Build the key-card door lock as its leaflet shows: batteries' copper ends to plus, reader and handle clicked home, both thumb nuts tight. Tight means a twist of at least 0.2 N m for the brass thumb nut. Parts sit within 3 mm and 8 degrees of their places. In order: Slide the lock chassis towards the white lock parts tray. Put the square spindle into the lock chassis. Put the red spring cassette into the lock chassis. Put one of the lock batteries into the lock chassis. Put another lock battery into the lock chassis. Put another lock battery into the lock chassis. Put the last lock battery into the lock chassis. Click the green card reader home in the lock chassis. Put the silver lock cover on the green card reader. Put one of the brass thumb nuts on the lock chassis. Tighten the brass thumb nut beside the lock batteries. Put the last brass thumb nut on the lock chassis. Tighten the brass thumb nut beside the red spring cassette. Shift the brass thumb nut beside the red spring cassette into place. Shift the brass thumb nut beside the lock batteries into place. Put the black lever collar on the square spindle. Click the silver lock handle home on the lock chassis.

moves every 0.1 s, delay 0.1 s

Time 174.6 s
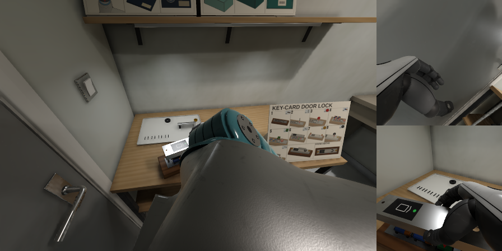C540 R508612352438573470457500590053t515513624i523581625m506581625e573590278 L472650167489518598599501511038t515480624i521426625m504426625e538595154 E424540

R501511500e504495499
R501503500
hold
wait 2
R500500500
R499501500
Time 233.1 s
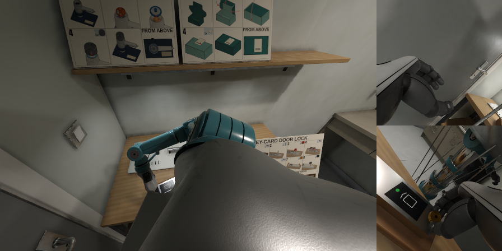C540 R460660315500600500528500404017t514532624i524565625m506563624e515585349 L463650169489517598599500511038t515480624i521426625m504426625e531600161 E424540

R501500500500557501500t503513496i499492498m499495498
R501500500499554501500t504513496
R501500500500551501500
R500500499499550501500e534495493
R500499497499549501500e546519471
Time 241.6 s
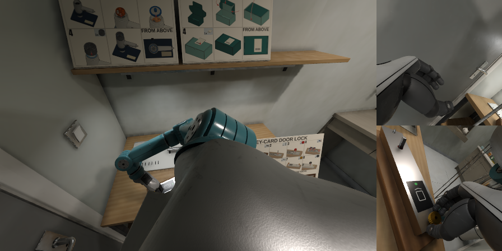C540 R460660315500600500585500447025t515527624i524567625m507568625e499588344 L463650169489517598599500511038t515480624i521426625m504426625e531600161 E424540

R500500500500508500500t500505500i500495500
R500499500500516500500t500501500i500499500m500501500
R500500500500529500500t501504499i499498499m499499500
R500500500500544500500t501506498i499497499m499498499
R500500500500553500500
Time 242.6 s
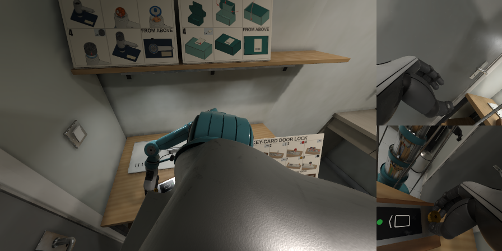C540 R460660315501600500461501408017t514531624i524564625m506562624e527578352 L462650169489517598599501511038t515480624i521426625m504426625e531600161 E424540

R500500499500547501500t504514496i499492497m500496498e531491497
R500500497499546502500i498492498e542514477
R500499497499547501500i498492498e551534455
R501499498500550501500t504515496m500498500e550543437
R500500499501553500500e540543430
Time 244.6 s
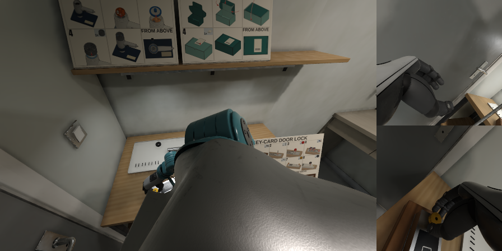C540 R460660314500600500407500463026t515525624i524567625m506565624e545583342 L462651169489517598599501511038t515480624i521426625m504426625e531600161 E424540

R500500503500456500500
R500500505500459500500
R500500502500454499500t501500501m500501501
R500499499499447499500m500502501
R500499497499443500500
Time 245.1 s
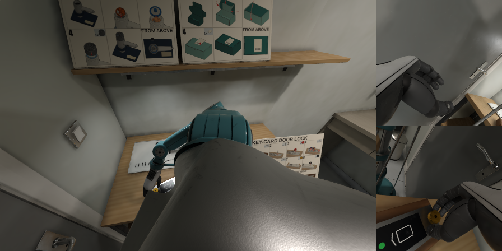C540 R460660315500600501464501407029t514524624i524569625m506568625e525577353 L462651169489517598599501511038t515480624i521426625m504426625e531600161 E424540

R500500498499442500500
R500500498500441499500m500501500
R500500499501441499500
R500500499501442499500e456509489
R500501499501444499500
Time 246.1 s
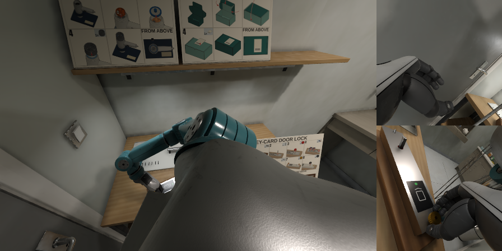C540 R460660315500600500586500448029t515524625i524569625m506569625e498587345 L462651169489517598599501511038t515480624i521426625m504426625e531600161 E424540

R500500500500501500500t500506500i500495500m500496500
R500500500500503500500m500495500
R500500500500507500500t500506500i500495500
R500500500500513500500t500502499i500499500m501500500
R500500500500524500500t501507498i499497499m500499499
R500500500500539500500t502512496i499495498m500497498
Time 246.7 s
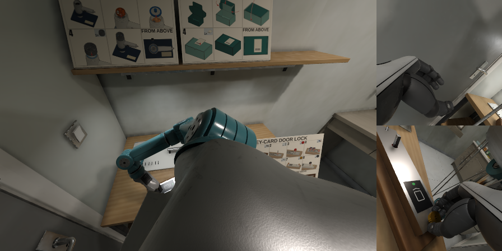C540 R460660315500600500573500432021t514529624i524565626m507565625e501587346 L463651169489517598599500511038t515480624i521426625m504426625e531600161 E424540

R501500501500551500500t502514496i499494498m499495498
R500500500500556501500t502511497m500497499
R500500500500557501500t502511497m500497499e541481513
R500500500500556501500t503513496i499493498m500496499
R500499500499554501500
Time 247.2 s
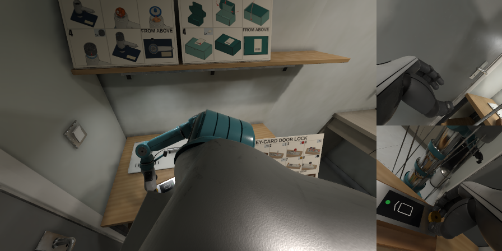C540 R460661315500600501495501400018t514531624i524564625m506564624e521579352 L462651169489517598599501511038t515480624i521426625m504426625e531600161 E424540

R500500500499549501500t503514496i498492498m500495499
R500500500500544500500i498492498
R499500499500541500500e523495497
R499499498499540501500e535513483
R499499498499539501500e545530466
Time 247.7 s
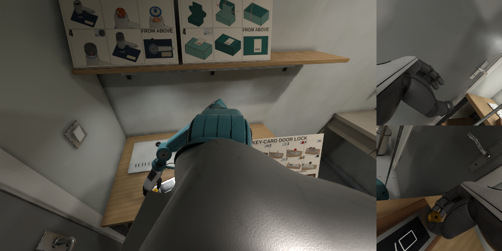C540 R460661315501600500423501436017t514530624i524563625m506562624e535575352 L462651169489517598599500511038t515480624i521426625m504426625e531600161 E424540

R499500499500544501500e549542448
R500500500500550500500e544545436
R500500500501554500500e533546426
R500500501501555500500
R500499501501544500500
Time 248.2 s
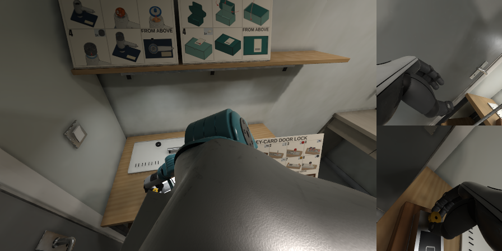C540 R460661315500600500401500515018t513530624i524563625m506563625e555596318 L462651169489518598599500511038t515480624i521426625m504426625e531600161 E424540

R500499500500523500500t504514496i499494498m500497498
R499500500500507500500t503511497i499494498m500498499
hold
Rt503512497
R499499500501498500500t502510497i499495498
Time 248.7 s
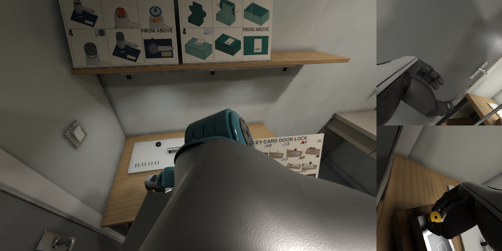C540 R461660315500600500410500544018t515530624i524564625m506563624e555601306 L462651169489518598599501511038t515480624i521426625m504426625e531600161 E424540

R499499500500491500500t501503499i500498499m500499499
R499499500500481500500t500499500i500501500m500501500
R499499500500465499500t500499500i500501500
R499500499500453499500t499499500i500502500m500502500e484463574
R499500500499447499500t499499500i500503500m500503500e474460569
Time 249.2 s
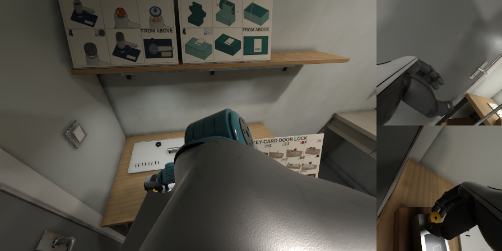C540 R460660315500600501400500509022t515528624i524564625m506564624e552591329 L462651169489517598599501511038t515480624i521426625m504426625e531600162 E424540

R499500499499447500500t499497500i500504500m500503500e461457565
R499499500499450500500e451456560
R500500503500455500500t500498499
R500500504500457499500
R501500501499452499500m500501500
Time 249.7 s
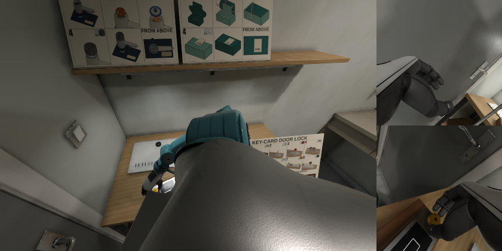C540 R460660315500600501435501424028t515524624i524568625m506567624e532575353 L463650169489517598599500511038t515480624i521426625m504426625e531600161 E424540

R501499498499445499500
R500499498499442500500t500500501m500502501
R499499499499442499500
R500500499499442499500
R501500499500442499500
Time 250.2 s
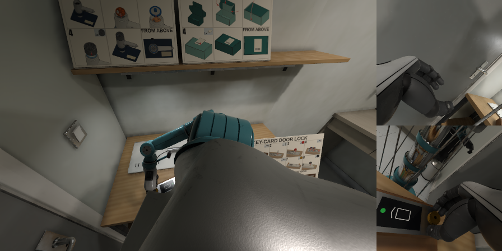C540 R460660315499600500520500402030t514524624i524569625m506569625e513585349 L463650169489518598599500511038t515480624i521426625m504426625e531600161 E424540

R501501499501442499500
R500501499501446499500t501500500e462506489
R500500499501465499500
R500500500501486499500
hold
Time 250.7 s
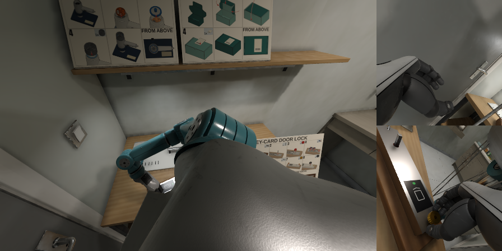C540 R460660314500600500585500448030t515524625i524569625m506569625e499588345 L463651169489517598599500511038t515480624i521426625m504426625e531600162 E424540

hold
hold
R500500500500502500500t500506500i500496500m500495500
R500500500500505500500
R501500500500511500500t500506500m500495500
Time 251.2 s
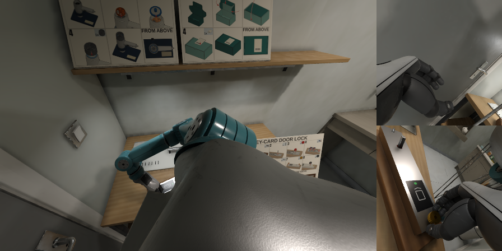C540 R460660314500600500584500446023t515528625i524566625m506566626e499588345 L463650169489517598599500511038t515480624i521426625m504426625e531600161 E424540

R500500500500520500500t500501499i499500500m500499499
R500500500500535500500t501507498i499498500m500497499
R500500501500549500500t501512496i499495499m500495498
R501500501499555500500t502516495i499493498m500494497
R501500501499557501500m500495498
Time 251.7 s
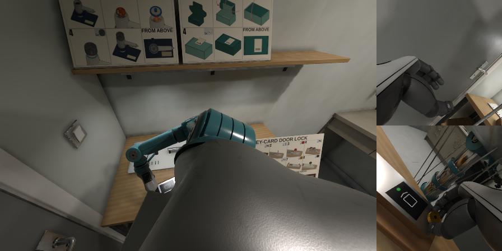C540 R460660315500600500532500405017t513531624i524564625m506562624e512585349 L463650169489517598599500511038t515480624i521426625m504426625e531600161 E424540

R501500500500557501500m500495498
R501499500500556500500i499494498
R501499500499552500500
R501500500500548501500t504514496
R501500498500546501500e531495494
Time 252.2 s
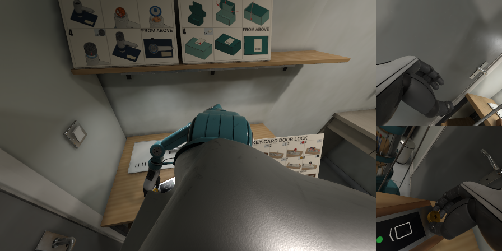C540 R460661315501600501441501419017t514531623i524564625m507562624e530575353 L463650169489517598599500511038t515480624i521426625m504426625e531600161 E424540

R500499496499545501500e543519474
R500499496499546501500e552538452
R501499498500549501500e550544437
R501499498500553500500e539543430
R500499499500555500500e526541424
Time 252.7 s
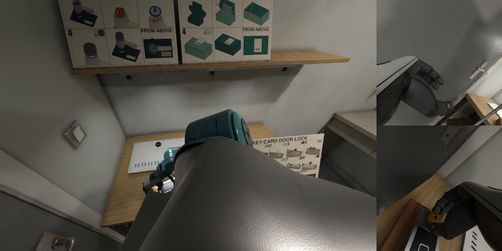C540 R460661315501600499400501501017t513531624i523563624m506562624e552590330 L462651169489518598599500511038t515480624i521426625m504426625e531600161 E424540

R500499499501554501500e513541413
R500499498501538501500
R499499498501517500500
hold
R499499499
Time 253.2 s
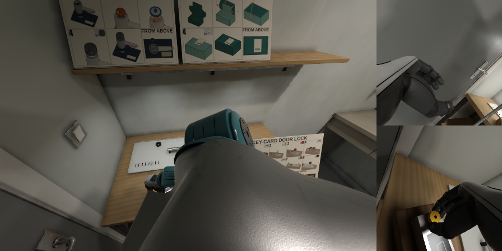C540 R461661315501600500410501543017t514531624i523564625m507562624e555602305 L462651169489518598599501511038t515480624i521426625m504426625e531600161 E424540

R499499499500500501500
hold
hold
R498498499500491500500t503509498i500496499m500497499
R498498499500480500500t500501500i500499500m500499500
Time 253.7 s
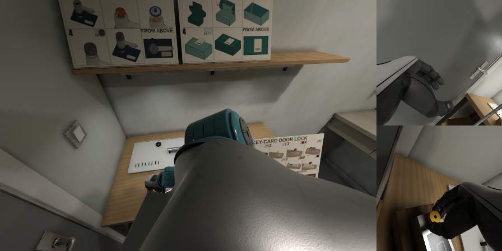C540 R461660315500600500407500536017t514531624i524564625m507562624e555601307 L462651169489517598599501511038t515480624i521426625m504426625e531600161 E424540

R498498498500465500500t500499500i500501500m500501500e496473562
R498499498500453500500t499499500i500502500m500502500e487465571
R499500499499447500500t500499500i500503500m500503500e476462569
R499499499499447500500t500499500i500503500m500503500e463460566
R498499500499450500500t500498499i500501500e453459560
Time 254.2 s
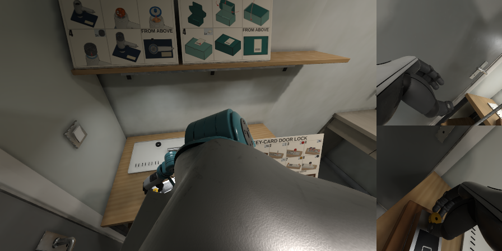C540 R460660314500600500408500462024t514527624i524567625m506565625e546585340 L462651169489517598599501511038t515480624i521426625m504426625e531600161 E424540

R499500503500453500500t499499499
R499500505500453500500e462489521
R500500501500449500500m500501500e468510504
R500499498499444500500t500499500i500501500m500502500
R500499498499442500500
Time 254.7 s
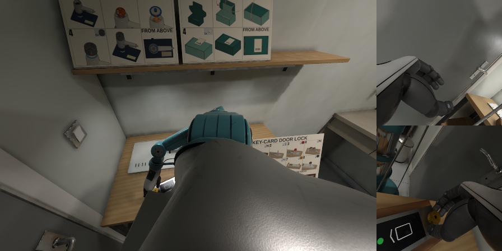C540 R460660315499600501472501404026t514526624i524567625m506567625e526580351 L462650169489517598599501511038t515480624i521426625m504426625e531600161 E424540

R499499499499442499500t501499501
R500500498500442499500
R500500498501442499500i500501501m500501501
R500501499501442499500e456507489
R499501500501449499500
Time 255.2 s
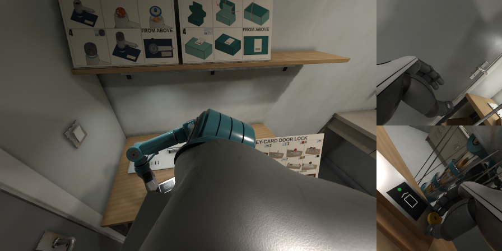C540 R460660314499600499569500427029t514525624i524569626m506569625e504588346 L462651169489517598599500511038t515480624i521426625m504426625e531600161 E424540

R499500500501469499500
hold
hold
R500501500500502500500t501502500i500498500m500498500
R500500500500505500500t501506500i500494500m500494500
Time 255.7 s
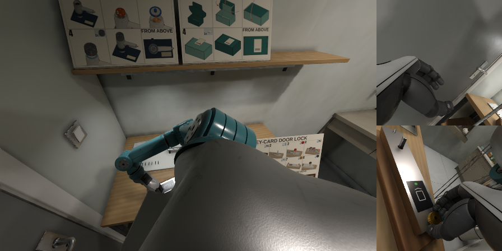C540 R460660314500600500585500448029t515525624i524569626m506569626e499588344 L462651169489517598599501511038t515480624i521426625m504426625e531600161 E424540

R500500500500511500500
R500500500500520500500t500503499i500498499m500498499
R500500500500535500500t500507498i499496498m500498498
R500500500500549500500t501511497i499495498m500496498
R500500501500555500500i499494498
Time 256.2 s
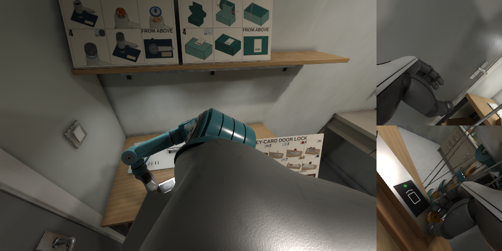C540 R460661315500600500541500409018t514531624i524564625m507563624e508587347 L463651169489517598599500511038t515480624i521426625m504426625e531600161 E424540

R501500501500556500500t503512497i499494499m500496499
R501500501500557500500t504513496i499493498
R501500500500557500500m499496498
R501500500500554501500t504514496i499492498m499495498
R501500500500551501500
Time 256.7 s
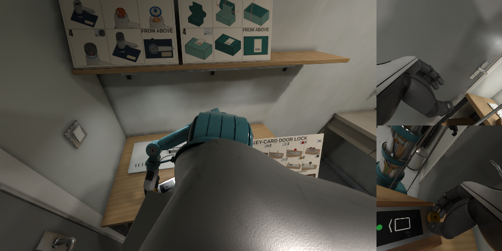C540 R460661315501600501454501411016t514531624i524564625m506562624e528578351 L462651169489517598599500511038t515480624i521426625m504426625e531600161 E424540

R500500498499549501500e538502487
R500500497499548501500e550527463
R500499497499550501500
R501500499500553501500e547546426
R501500499501555500500e533542422
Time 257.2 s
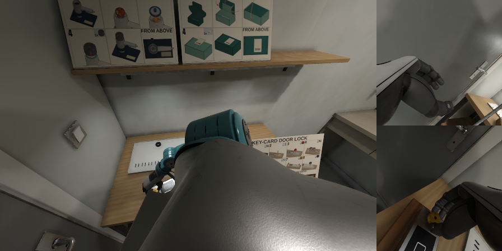C540 R460661315500600499402500480016t513530624i524562625m506561624e550590332 L462651169489518598599501511038t515480624i521426625m504426625e531600161 E424540

R501500499501556500500t506515496i499495499e518538420
R500500499501549500500
R500499499501529500500
R499500499501511500500t505513496i499493498m500497499
Rt505512497i499493498m500497499
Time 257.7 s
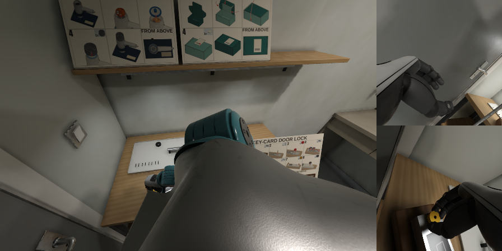C540 R461661315500600500410500544016t514531624i524563625m506561624e555603303 L462651169489517598599500511038t515480624i521426625m504426625e531600161 E424540

Rt505511497m500498499
R499500499500499500500t504510497i499495498
R499499499500493500500t502505499i499498499m500499500
R498499499500485500500t499500500i500501500m500501500
R498499499500470500500t499499500e499479553
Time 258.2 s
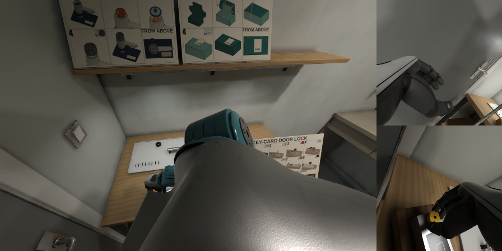C540 R460660315500600500405500530019t514529624i524565625m506562624e555601308 L462651169489517598599501511038t515480624i521426625m504426625e531600161 E424540

R499499499500456500500t500499500i500501500m500502500e493471567
R499500499500449500500t500499500i500502500m500502500e481461578
R498500498499448500500t500497500i500504500m500504500e462452584
R499499500499450500500t500497499
R500500503500454500500m500502500e448456554
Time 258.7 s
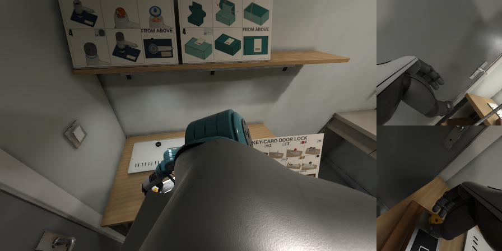C540 R460660313500600500412500452028t515524625i524568625m506566624e541580346 L462650169489517598599501511038t515480624i521426625m504426625e531600161 E424540

R500500506501457500500t499500499
R500500503500454499500m500501500
R500499499499448499500t500500501m501502501
R500499497498444500500
R500499498499442500500
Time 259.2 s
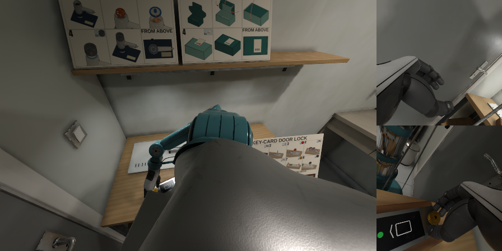C540 R460660315499600500481500402029t514524624i524569625m506568625e523580351 L462651169489517598599501511038t515480624i521426625m504426625e531600161 E424540

R500500499500442499500t501500500m500501500
R500500499501442499500m500501500
R500500499501442499500
R500501499501442499500e458507489
R499501500501456499500
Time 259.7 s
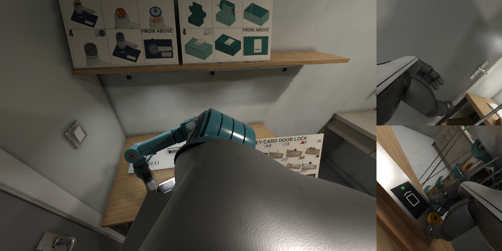C540 R460660314499600499575500433030t515524624i524569625m506569625e502587346 L462651169489518598599500511038t515480624i521426625m504426625e531600161 E424540

R499500500501479499500
hold
hold
hold
R500500500500502500500t500504500i500496500m500497500
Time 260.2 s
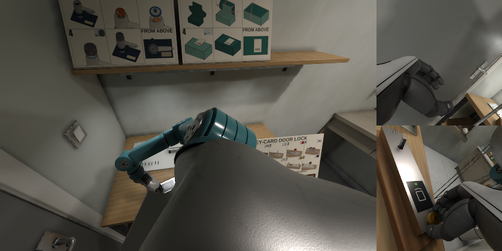C540 R460660315500600500586500448030t515524624i524569625m506569625e498587345 L462651169489517598599500511038t515480624i521426625m504426625e531600161 E424540

R500500500500505500500t500505500i500495500m500496500
R500501500500511500500t500505500i500495500m500496500
R500501500500520500500t500502500i500499500m500498500
R500500500500535500500t500504499i500498500
R500500500500548500500t501509498i499496499m500497499
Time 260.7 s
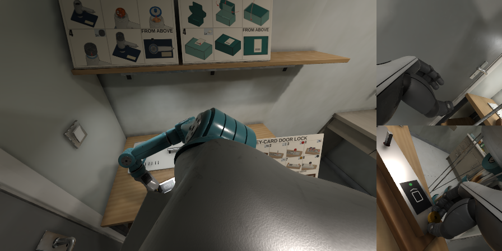C540 R460661314500600500566500425022t515528624i524565626m506565625e504587346 L463651169489517598599500511038t515480624i521426625m504426625e531600161 E424540

R500500501500555500500
R501500501500556500500t502509497i499495498
R501500501500557501500t503510497i499494498m500498499
R501500500500556501500t504511497m500497499
R501499500500551501500t504512497i499493498
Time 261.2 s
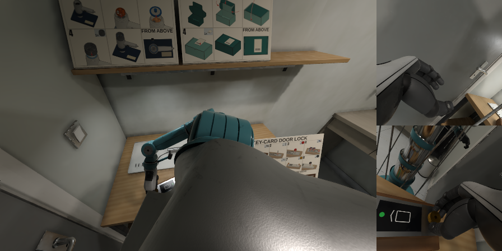C540 R460661315501600501463501407017t514531624i524564625m507563624e524578352 L462651169489517598599501511038t515480624i521426625m504426625e531600161 E424540

R501500501500547501500m499496499
R500500499499544501500t504513496i499490497m499494498e524489500
R500499497499541501500e533508486
R500499497499540501500e544527468
R500499498500544501500t504515496i498492498m500497499
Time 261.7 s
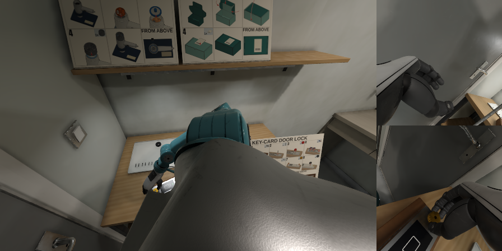C540 R460661315500600499413500452016t513530624i524562625m506561624e540578347 L462651169489518598599500511038t515480624i521426625m504426625e531600161 E424540

R501499499501549500500e545545435
R501499500501554500500e533542431
R500499500501555501500e520543419
R500499500501546501500t506512497
R500499500501525500500i499493498m500497499
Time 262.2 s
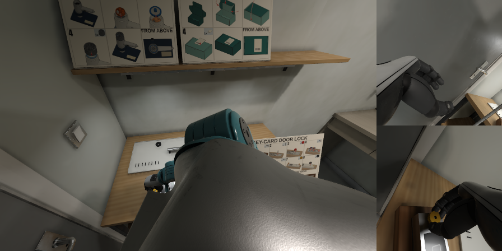C540 R461660315500600499407500537016t514531624i524563625m506561624e555599312 L462651169489518598599500511038t515480624i521426625m504426625e531600161 E424540

Rt505510497m500498499
Rt504510498i499493498
Rt504508498m500499499
Rt503507498i499495498
R499499499500492500500t501503499i500498499
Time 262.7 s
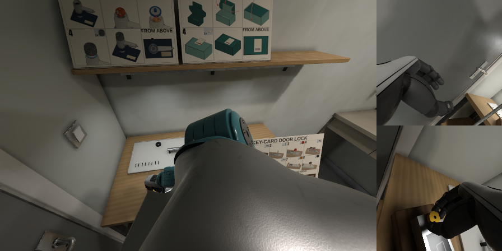C540 R461660315500600500410500543017t515530624i524564625m506561624e555601308 L462651169489517598599500511038t515480624i521426625m504426625e531600161 E424540

R499499499500482500500t500500499i500501500m500501500
R499499499500467500500t500499500i500501500
R499499499500454500500t500499500i500502500m500503500e486463571
R500499500499448500500t500498500i500503500m500503500e475460569
R499500499499447500500t500497500i500504500m500504500e461458565
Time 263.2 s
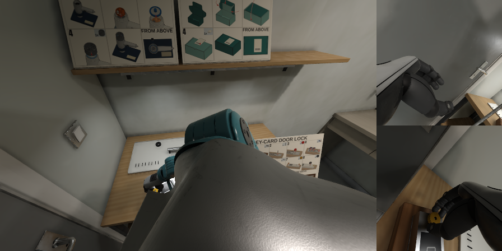C540 R460660314500600500402500482023t515527624i524566625m506564624e550587335 L462651169489517598599501511038t515480624i521426625m504426625e531600161 E424540

R499500500499451500500e450456559
R500500504500456500500t500498499e453466541
R500500505500459499500t500499500e465486520
R500499501500454499500i500501500m500501501
R500499498499447500500
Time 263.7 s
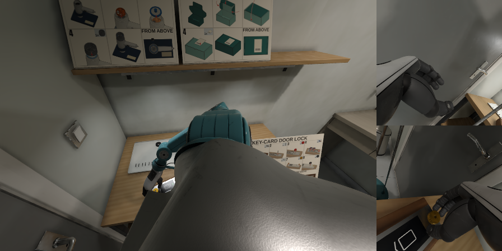C540 R460660315500600501447501415029t515524624i524569625m506567624e529576353 L462651169489517598599501511038t515480624i521426625m504426625e531600161 E424540

R499499498499443500500m501501501
R499500498499442499500m501501500
R500500499500442499500
R500500499500442499500m500501500
R500500499501442499500e456510489
